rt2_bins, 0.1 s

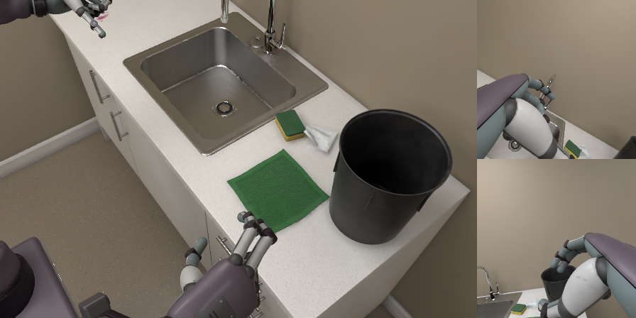R 440 -257 473, 55 67 -50, 82 -34 46, 54, tips 15 9 140, 23 79 140, 6 78 140, -9 32 69, -22 32 62. L 582 379 415, 56 -73 -38, -82 -56 -14, 82, tips 15 25 137, 15 -109 141, 7 -35 80, -9 -32 70, -22 -32 63. Camera 299 -487 1000, 36 49 -80, 80 -59 0

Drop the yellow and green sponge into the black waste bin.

0 141 131 122 117 125 126 138 128 130 128 128 128 128 128 128 128 128 128 128 128 128 128 145 127 119 129 137 127 72 128 128 128 128 128 128 128 128 128 128 128 128 128 128 128
